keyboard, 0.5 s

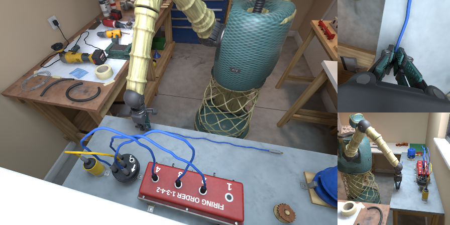R -181 695 451, 1 100 0, -25 0 -97, 11. Base. Camera 1536, -6 79 61, 100 8 0

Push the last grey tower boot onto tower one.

> a24 w6 z17
